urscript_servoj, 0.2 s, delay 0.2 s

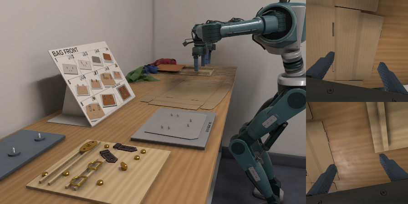R joints 84 31 -89 104 -93 82 -113, 429 -67 100, -1 13 -99, 9 -99 -13, 92. L joints 81 39 -86 107 86 -84 62, 428 112 99, -1 -12 -99, -11 -99 12, 92. Torso joints 367. Base. Camera -6 1720 371, 40 -87 -28, -91 -41 -1
servoj([1.4641, 0.5474, -1.5546, 1.8161, -1.6187, 1.4381, -1.9683]) # right
rq_move(43) # right
servoj([1.4219, 0.6756, -1.5062, 1.8728, 1.5043, -1.4745, 1.0821]) # left
rq_move(41) # left
set_torso([0.367])
set_base([0.000, 0.000, 0.0000])

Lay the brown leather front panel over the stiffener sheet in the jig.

servoj([1.4646, 0.5470, -1.5547, 1.8169, -1.6190, 1.4386, -1.9670]) # right
servoj([1.4218, 0.6768, -1.5059, 1.8742, 1.5042, -1.4741, 1.0824]) # left
set_base([0.001, -0.023, -0.0043])
